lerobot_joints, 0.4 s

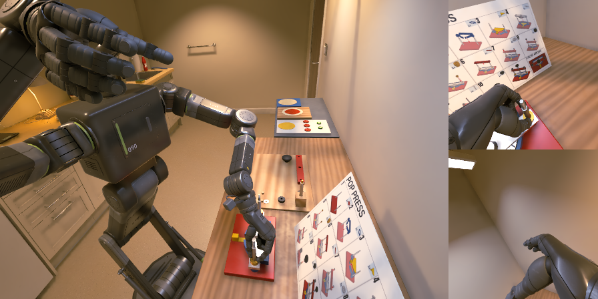R joints 116 54 -62 111 -132 96 -59, 491 -273 685, 85 35 -39, 45 -88 18, 96, tips 15 -12 123, 21 106 124, 4 106 125, -13 107 122, -28 104 102. L joints 68 19 -93 89 38 -54 96, 500 -50 74, -8 -40 -91, -99 -4 11, 2, tips 16 -33 125, 21 -58 125, 6 -43 73, -10 -40 65, -22 -40 58. Torso joints 381. Base. Camera 692 -460 716, -47 73 -50, 87 49 -10
{"right_j1.pos": 115.6, "right_j2.pos": 53.7, "right_j3.pos": -62.0, "right_j4.pos": 111.0, "right_j5.pos": -131.7, "right_j6.pos": 96.0, "right_j7.pos": -58.8, "right_grip.pos": 100, "right_thumb_x.pos": 14.9, "right_thumb_y.pos": -12.0, "right_thumb_z.pos": 123.1, "right_index_x.pos": 21.1, "right_index_y.pos": 105.6, "right_index_z.pos": 124.2, "right_middle_x.pos": 3.9, "right_middle_y.pos": 106.3, "right_middle_z.pos": 125.3, "right_ring_x.pos": -12.5, "right_ring_y.pos": 106.7, "right_ring_z.pos": 121.6, "right_little_x.pos": -28.2, "right_little_y.pos": 104.4, "right_little_z.pos": 102.2, "left_j1.pos": 67.6, "left_j2.pos": 19.5, "left_j3.pos": -93.2, "left_j4.pos": 88.8, "left_j5.pos": 38.0, "left_j6.pos": -54.2, "left_j7.pos": 95.8, "left_grip.pos": 3, "left_thumb_x.pos": 15.7, "left_thumb_y.pos": -33.3, "left_thumb_z.pos": 124.8, "left_index_x.pos": 21.2, "left_index_y.pos": -58.2, "left_index_z.pos": 124.6, "left_middle_x.pos": 5.8, "left_middle_y.pos": -43.1, "left_middle_z.pos": 73.5, "left_ring_x.pos": -9.8, "left_ring_y.pos": -40.2, "left_ring_z.pos": 64.6, "left_little_x.pos": -22.0, "left_little_y.pos": -40.0, "left_little_z.pos": 57.6, "t1.pos": 381.4, "forward.pos": 0.0, "left.pos": 0.0, "turn_left.pos": 0.0}

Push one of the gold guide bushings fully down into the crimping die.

{"right_j1.pos": 115.5, "right_j2.pos": 53.7, "right_j3.pos": -62.0, "right_j4.pos": 110.8, "right_j5.pos": -131.7, "right_j6.pos": 95.8, "right_j7.pos": -58.9, "right_grip.pos": 100, "right_thumb_x.pos": 14.9, "right_thumb_y.pos": -12.0, "right_thumb_z.pos": 123.1, "right_index_x.pos": 21.1, "right_index_y.pos": 105.6, "right_index_z.pos": 124.3, "right_middle_x.pos": 3.9, "right_middle_y.pos": 106.3, "right_middle_z.pos": 125.3, "right_ring_x.pos": -12.6, "right_ring_y.pos": 106.7, "right_ring_z.pos": 121.6, "right_little_x.pos": -28.2, "right_little_y.pos": 104.3, "right_little_z.pos": 102.2, "left_j1.pos": 66.2, "left_j2.pos": 19.2, "left_j3.pos": -93.5, "left_j4.pos": 88.7, "left_j5.pos": 35.0, "left_j6.pos": -53.9, "left_j7.pos": 97.2, "left_grip.pos": 0, "left_thumb_x.pos": 16.7, "left_thumb_y.pos": -39.3, "left_thumb_z.pos": 123.8, "left_index_x.pos": 21.4, "left_index_y.pos": -61.7, "left_index_z.pos": 125.9, "left_middle_x.pos": 5.8, "left_middle_y.pos": -43.2, "left_middle_z.pos": 73.6, "left_ring_x.pos": -10.4, "left_ring_y.pos": -39.9, "left_ring_z.pos": 64.1, "left_little_x.pos": -21.0, "left_little_y.pos": -39.4, "left_little_z.pos": 57.5, "t1.pos": 381.2, "forward.pos": 0.0, "left.pos": -0.1, "turn_left.pos": 0.0}
